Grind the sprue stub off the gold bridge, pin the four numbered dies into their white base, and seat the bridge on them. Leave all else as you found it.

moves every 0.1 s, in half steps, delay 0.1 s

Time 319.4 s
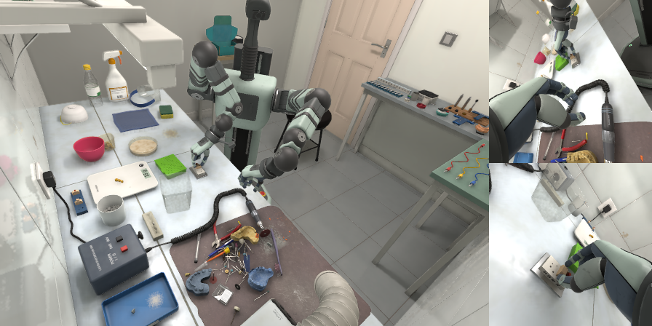C539 R470672456490599493419487443011t512523604i513555605m506538553r492537547e472572491 L523653410500600500588500452024t512479605i520442605m505442605r492466555e573591460

Rm500499502r500499503
Rm500500505r500498505
R499498502m500500505r500498506
Rt501500501i500498500m499499507r500498507
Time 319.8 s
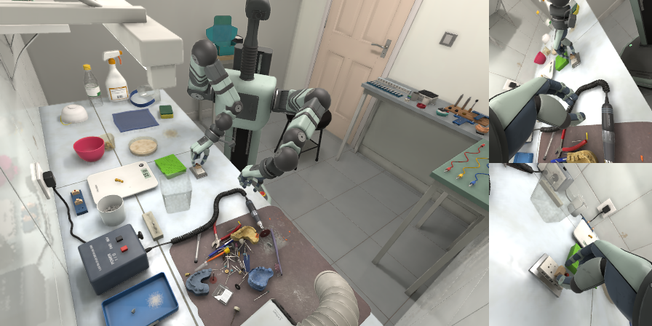C539 R470671456490599493419487443013t512522604i513557605m506537556r492535550e471572492 L523654410500600500588500452024t512479605i520442605m505442605r492466555e573591460

R499494502t500503501i500495500
R499492502i500495500
Rt500505500i500494500
Rt500505500i500494500
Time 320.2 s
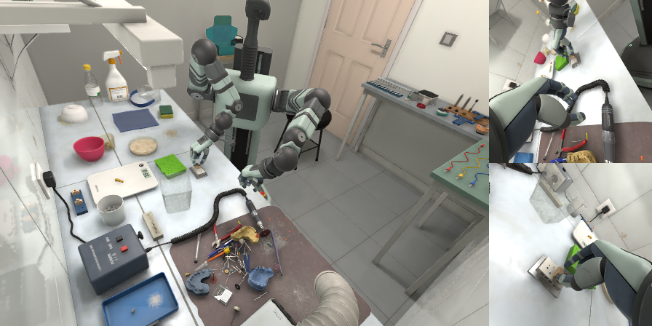C539 R470670456490599492419487443008t512524605i513553606m505536562r492533556e471571493 L523654410500600500588500452024t512479605i520442605m505442605r492466555e573591460

Rt501505500i501494500
Rt500505500i501494500
R501502503t500505500i501494500
R501506503t500505500i501495499
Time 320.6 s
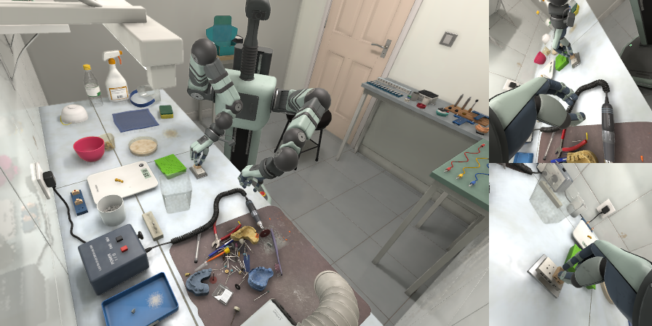C539 R470670456490599493419487443000t513530605i514546606m505536562r492533556e471571493 L523654410500600500588500452024t512479605i520442605m505442605r492466555e573591460

R501510503t500505500
R502514504i500497499
R501518506t501508497i501492497m500500499r500500499
R499524504i501491497r500500498
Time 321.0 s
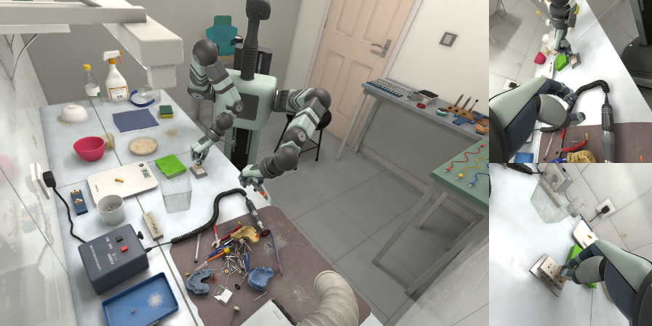C539 R471670456489599492419487443000t512534605i514543605m505536562r492533556e472572492 L523653410500600500588500452024t512479605i520442605m505442605r492466555e573591460

Rm501500498
Rr500500498
Rm500500498r500501498
hold
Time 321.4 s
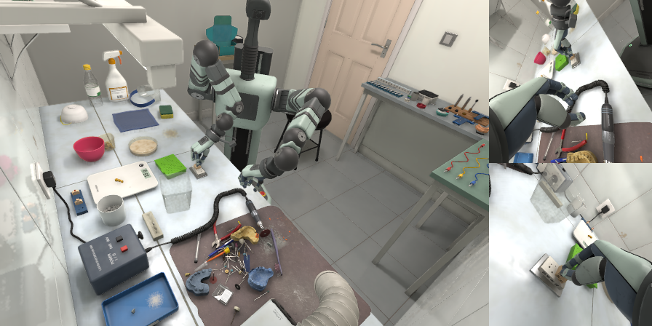C539 R471671456489599491419486443000t512535604i514545606m506536560r492534554e472572492 L523653410500600500588500452024t512479605i520442605m505442605r492466555e573591460

R499520504
R501520506
R501522506
R503524507
hold
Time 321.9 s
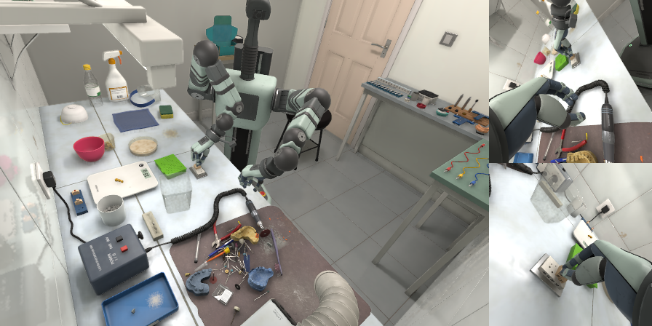C539 R471671456489599491419486443000t512536603i514545606m505536559r492535552e472572492 L523653410500600500588500452024t512479605i520442605m505442605r492466555e573591460

hold
R501522506t502507498i502490497
Rt502508497i502489496m500500499r500500499
Rt501509497i502488495
hold
R501516506507500497500t501503499i501495498m500500501r500500501
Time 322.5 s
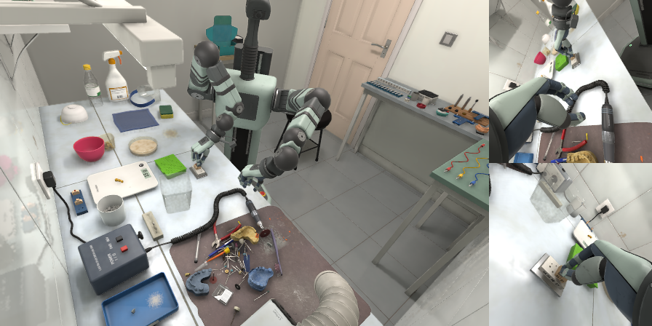C539 R471671456489599490419485444000t512535604i514543605m505536558r492535552e473573491 L523653410500600500588500452024t512479605i520442605m505442605r492466555e573591460

R499510504t501491501i499509501m500500503r500499503
R498504503504502498500t501483501i499518501m500500504r500499504
R496498502t501484501i499519500
R496486499t500489500i499520499
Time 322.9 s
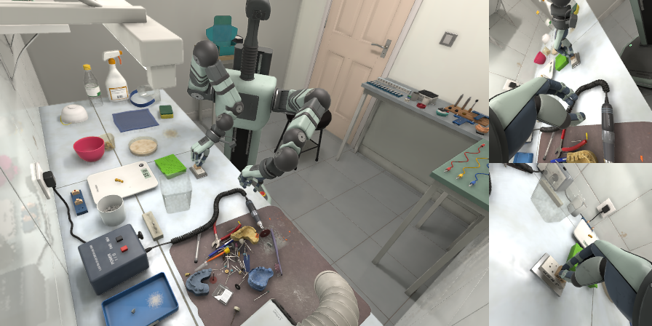C539 R471671456490599493418487444000t513529605i514546605m505536561r492534554e472572492 L523654410500600500588500452024t512479605i520442605m505442605r492466555e573591460

R494472498i499507499
R474460492i500501500
R449454482501500498500i500498501
R421468470502500497500
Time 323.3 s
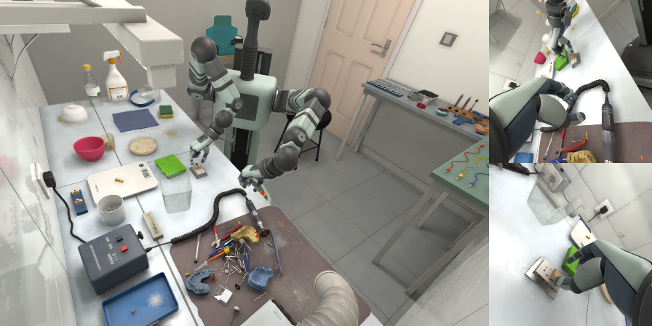C539 R469666455490599493418487444019t513518605i513563605m505536562r492534556e469569495 L523653410500600500588500452024t512479605i520442605m505442605r492466555e573591460

R404486460502498497500e405500500
R394500456502498497500
R392502455502498497500
R394500456
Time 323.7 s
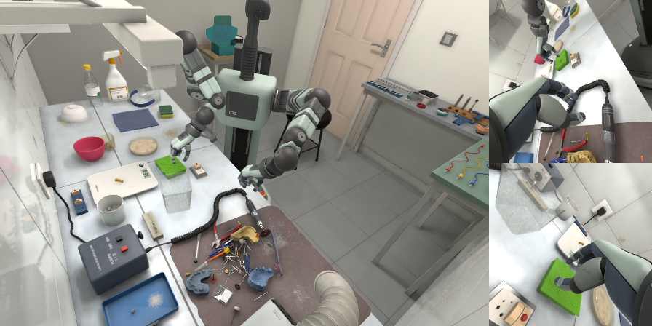C539 R451663447492600495418491443019t513518604i513562606m505536562r492534556e451567497 L523653410500600500588500452024t512479605i520442605m505442605r492466555e573591460

R396500457501500498500
R397502459502500497500
R396502457501498496500
R394500456501498496500
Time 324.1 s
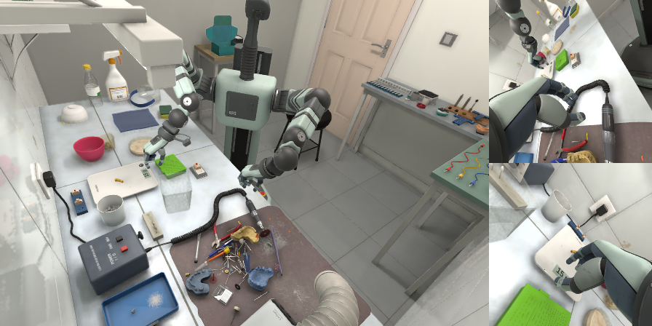C539 R431663439494600496418493443019t513518604i513562606m505536562r492534556e435571498 L523653410500600500588500452024t512479605i520442605m505442605r492466555e573591460

R396500457
R396500457501498498500
R399502457502498497500
R399500457
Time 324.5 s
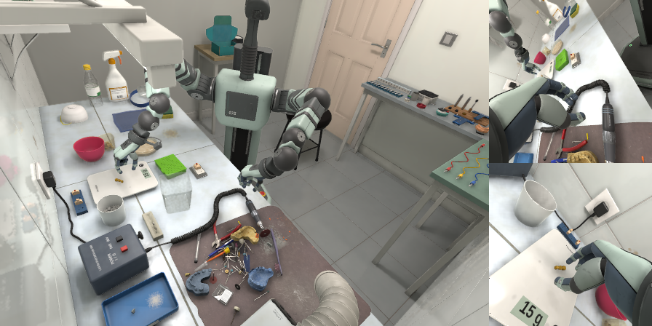C539 R407664429497600498419496442019t513518604i513562606m505536562r492534556e423577500 L522653410500600500588500452024t512479605i520442605m505442605r492466555e573591460

R399502457502500497500
R401504456
R409510456501498498500
R423518457
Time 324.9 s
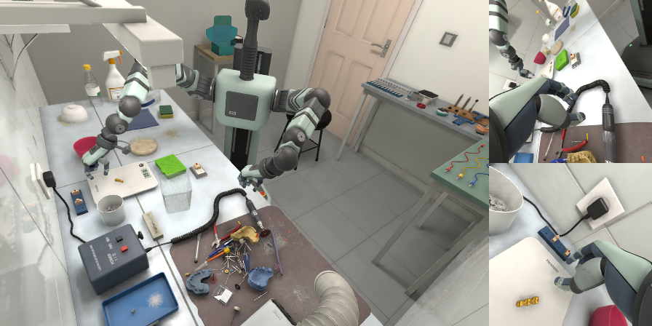C539 R385665420500600500419500442019t513518604i513562606m505536562r492534556e419585496 L522653410500600500588500452024t512479605i520442605m505442605r492466555e573591460

R440526461
R460528470
R475526483
R490514493
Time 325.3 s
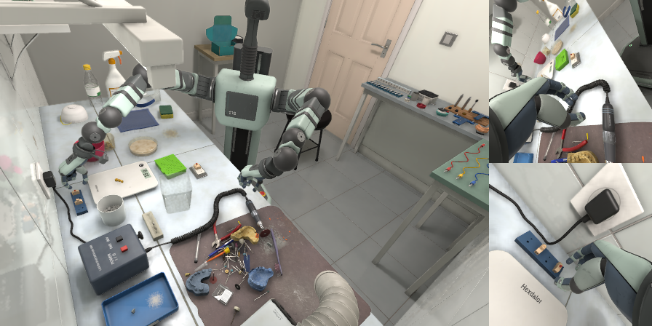C539 R371670412500600501419500441019t513518604i513562606m505536562r492534556e418597488 L522654410500600500588500452024t512479605i520442605m505442605r492466555e573591460

hold
hold
hold
hold
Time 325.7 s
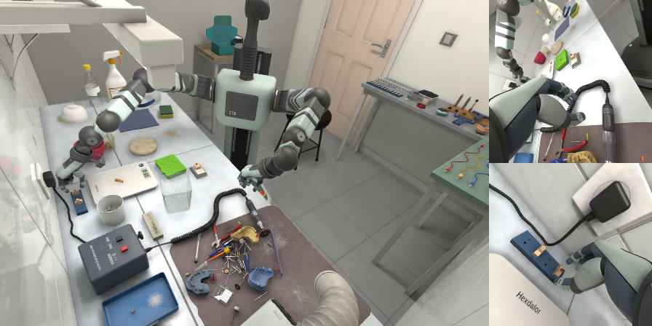C539 R370672411500600500419500441019t513518604i513562606m505536562r492534556e418600486 L522653410500600500588500452024t512479605i520442605m505442605r492466555e573591460

hold
hold
R505496503
hold
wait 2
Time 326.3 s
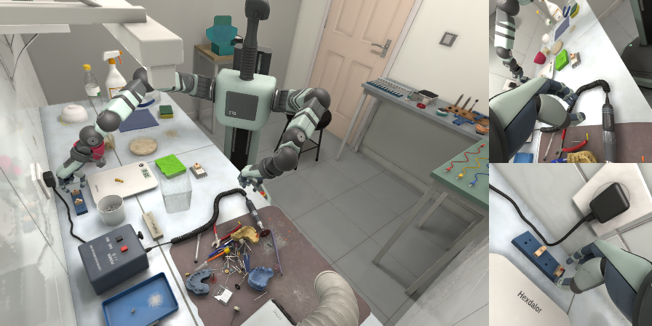C539 R370672411500600500419500441019t513518604i513562606m505536562r492534556e419599486 L522653410500600500588500452024t512479605i520442605m505442605r492466555e573591460

R500506500
R498514499
R498518499
R500516500
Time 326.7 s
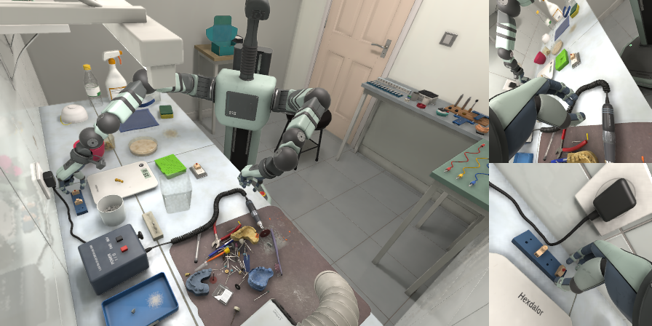C539 R370674410500600500419500441019t513518604i513562606m505536562r492534556e419601486 L522653410500600500588500452024t512479605i520442605m505442605r492466555e573591460

hold
R502500504
R502498504
hold
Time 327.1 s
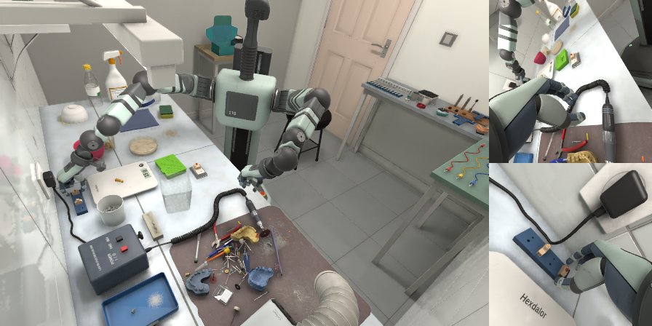C539 R370676410500600500419500441019t513518604i513562606m505536562r492534556e418602485 L522653410500600500588500452024t512479605i520442605m505442605r492466555e573591460

Rt500502500i500497500
Rt500505500i500494500
Ri500494500
Rt500505500i500494500
Rt500504500i500493500
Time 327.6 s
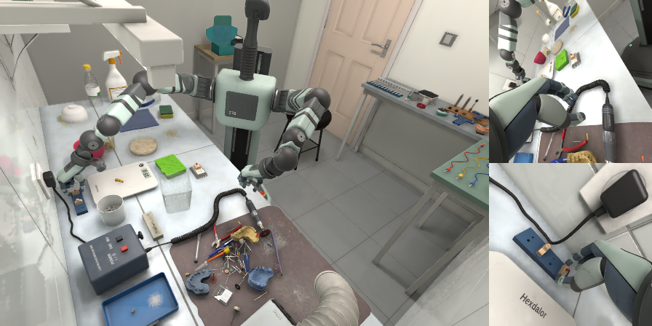C539 R369676410500600500419500441012t513522605i513557606m505536562r492534556e418602485 L522653410500600500588500452024t512479605i520442605m505442605r492466555e573591460

Rt500504500i500493500
Rt500503499i500495498
Rt500508498i501492497m500500498r500500498
Rt501511497i502490496m500500497
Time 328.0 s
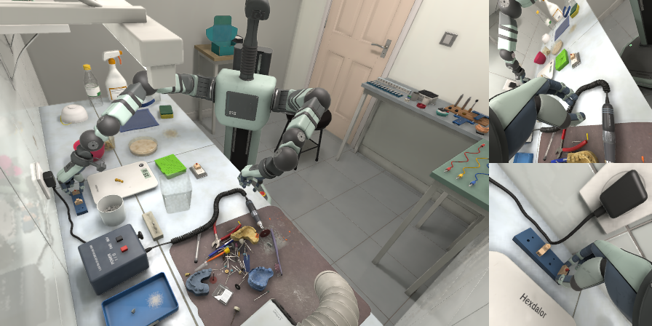C539 R369676410500600500419500441010t513522605i513553606m505536562r492534556e418602485 L522653410500600500588500452024t512479605i520442605m505442605r492466555e573591460

Rr500500497
Rt501512497i501490497m500500497
Ri501490497m500500497r500500498
Rt501511497r500500498
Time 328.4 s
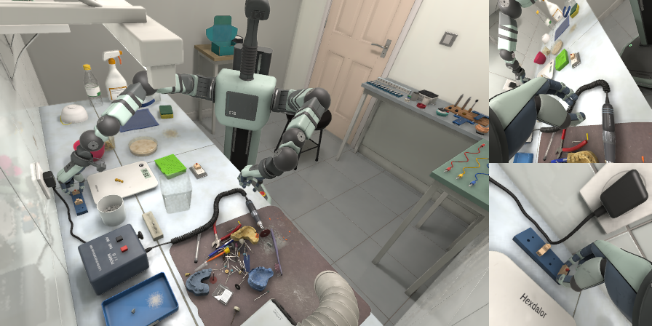C539 R370676410500600500419500441009t513523605i513553605m505537559r492534553e418602485 L522653410500600500588500452024t512479605i520442605m505442605r492466555e573591460

hold
Rm500500497r500500498
R503494502
R503490502r500500498
R502488504m500501498r500501498
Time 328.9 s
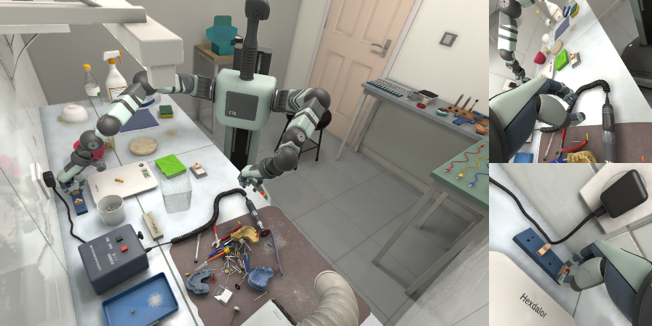C539 R370676410500600500419500441009t513523604i513553605m505537555r492534550e418602485 L522653410500600500588500452024t512479605i520442605m505442605r492466555e573591460

R501486503
R501488503
R503488502
R505490506m500500499r500501499
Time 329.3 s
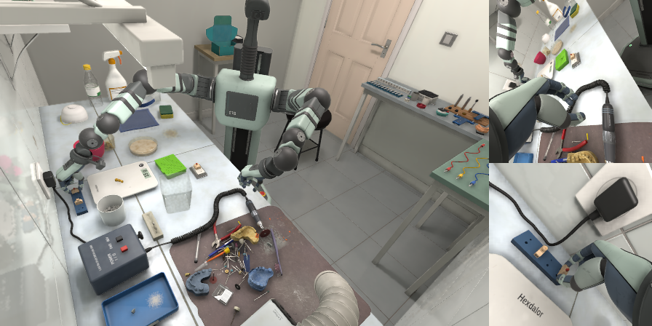C539 R369673410500600500419500441009t513523604i513553605m505538553r492535548e419601486 L522653410500600500588500452024t512479605i520442605m505442605r492466555e573591460

R509488508
R512486511
R515484510
R510490510
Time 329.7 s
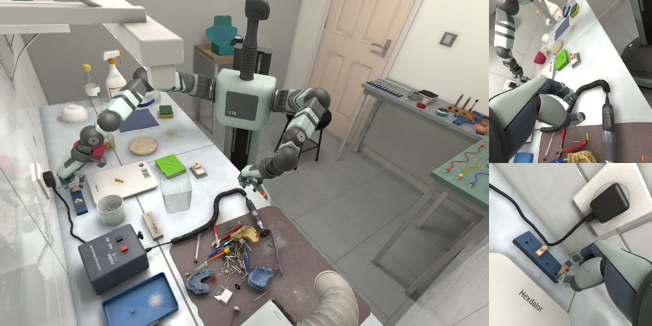C539 R371671411500600500419500441009t513523604i513553605m505538552r492535547e419598487 L522653410500600500588500452024t512479605i520442605m505442605r492466555e573591460

hold
hold
hold
R503498502
R505496503
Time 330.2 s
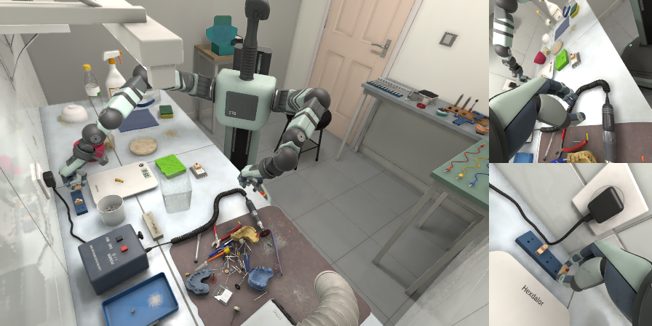C539 R372670412500600500419500441009t513523604i513553605m505538552r492535547e418597488 L522653410500600500588500452024t512479605i520442605m505442605r492466555e573591460

R514484507
R529472515
R555460526
R577458536500502500500e507446532
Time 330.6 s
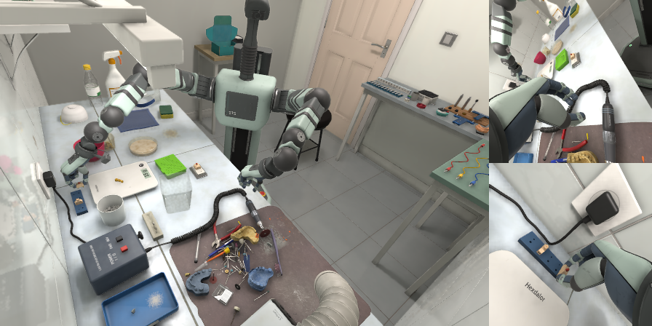C539 R375668413500600500419500441009t513523604i513553605m505538552r492535547e419593489 L522654410500600500588500452024t512479605i520442605m505442605r492466555e573591460

R595470541
R602486546
R606496547
R606498547
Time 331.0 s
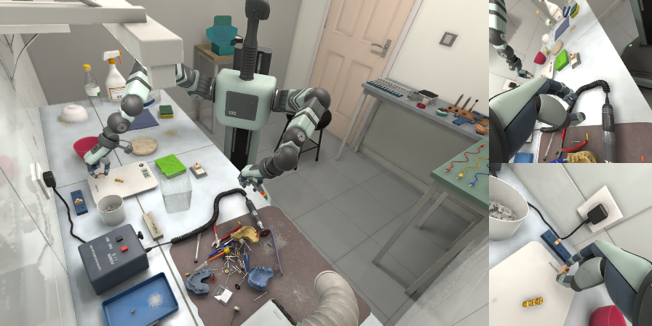C539 R393662421500600500419500442009t513523604i513553605m505538552r492535547e421582497 L522653410500600500588500452024t512479605i520442605m505442605r492466555e573591460

R606498547
R607500549500502500500
R607500549
R606500547
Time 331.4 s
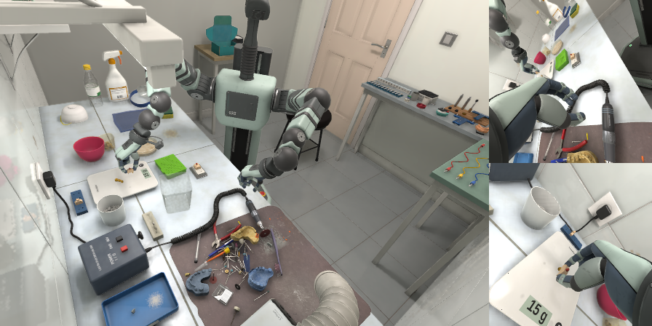C539 R412662429500600500419500442009t513523604i513553605m505538552r492535547e426575499 L522653410500600500588500452024t512479605i520442605m505442605r492466555e573591460

R606500547
R606498547503502499500e554484489
R606498547
R606500547
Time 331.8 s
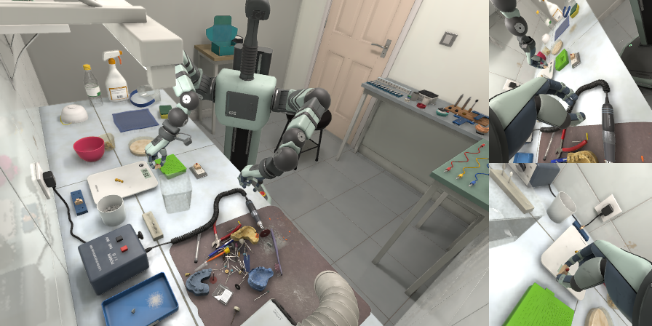C539 R437662439499600500418499442009t513523604i513553605m505538552r492535547e437570498 L522654410500600500588500452024t512479605i520442605m505442605r492466555e573591460

R602504546
R598510545
R586522540
R574534534500502500500
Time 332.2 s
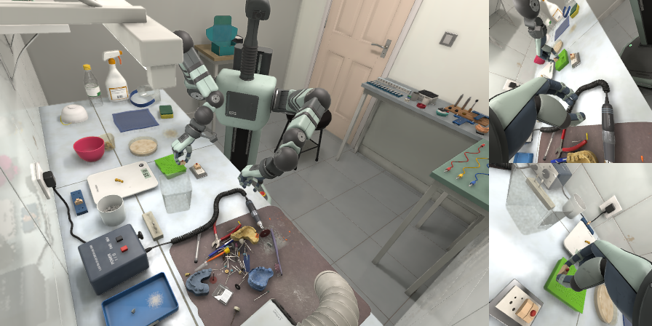C539 R459663448499600500418500443009t513523604i513553605m505538552r492535547e452568496 L523653410500600500588500452024t512479605i520442605m505442605r492466555e573591460

R553536525
R535532517
R518518510
hold
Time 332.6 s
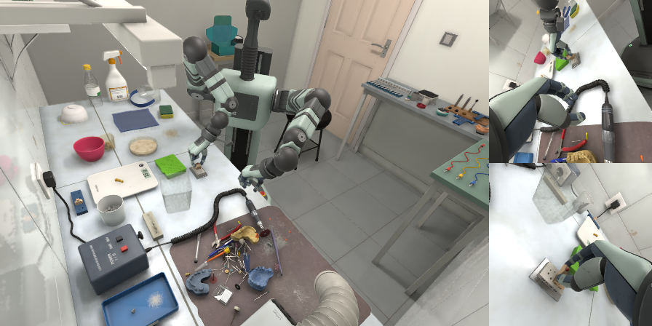C539 R471670453499600500417499444009t513523604i513553605m505538552r492535547e463571492 L523654410500600500588500452024t512479605i520442605m505442605r492466555e573591460

hold
hold
hold
hold
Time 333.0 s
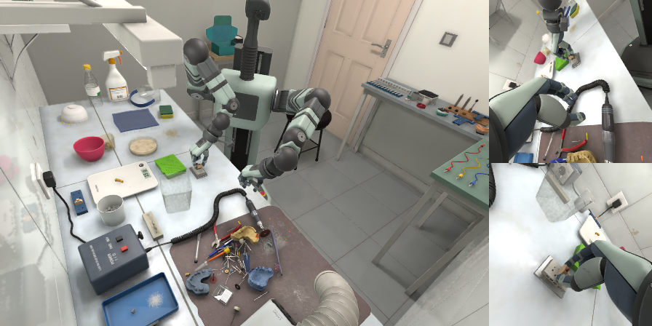C539 R472671454499600500417500444009t513523604i513553605m505538552r492535547e464571492 L523654410500600500588500452024t512479605i520442605m505442605r492466555e573591460

R497500501
R496500499
hold
hold
hold
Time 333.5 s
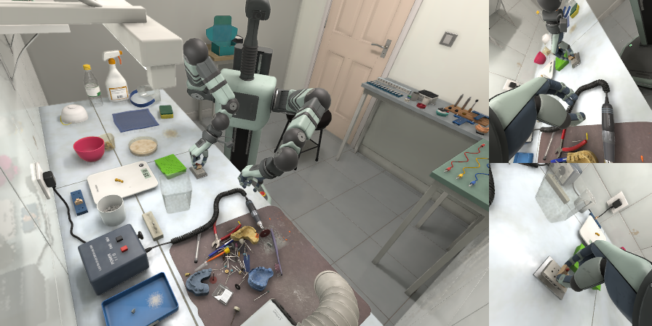C539 R471671453499600500417500444009t513523604i513553605m505538552r492535547e463571491 L523654410500600500588500452024t512479605i520442605m505442605r492466555e573591460

R499502504499500497500
R501504503501500496500
R501506503
R499504502
R499504502
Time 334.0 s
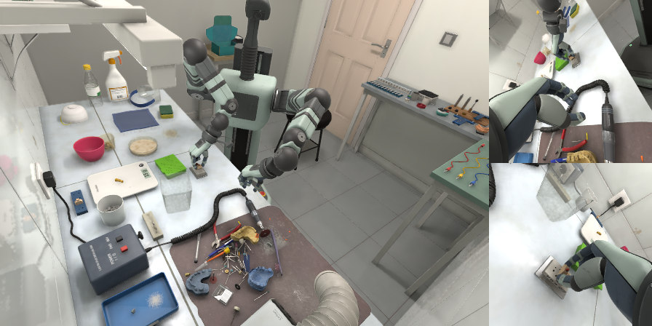C539 R471672453501600501417502444009t513523604i513553605m505538552r492535547e462572491 L523653410500600500588500452024t512479605i520442605m505442605r492466555e573591460

hold
R501502503
R501502503
hold
